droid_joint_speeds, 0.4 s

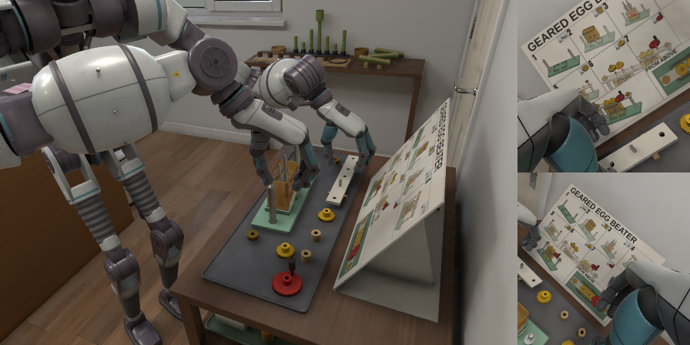R joints 100 32 -83 106 56 -67 47, 718 50 208, 0 -1 -100, 86 51 0, 37, tips 21 29 153, 34 86 154, 9 87 154. L joints 37 42 -16 116 22 -87 43, 681 354 82, 3 1 -100, -95 -30 -3, 52, tips 21 -22 153, 33 -94 154, 9 -94 154. Torso joints 503. Base. Camera 1102 -403 605, -59 60 -54, 74 67 -6

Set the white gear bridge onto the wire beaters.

[0.00, 0.00, 0.00, 0.00, 0.00, 0.00, 0.00, 0.68, 0.000, 0.000, 0.000, 0.000, 0.000, 0.000, 0.000, 0.000, 0.000, -0.08, -0.01, -0.01, -0.04, -0.05, 0.10, 0.01, 0.57, 0.000, 0.000, 0.000, 0.000, 0.000, 0.000, 0.000, 0.000, 0.000, 0.000, 0.000, 0.000, 0.000]
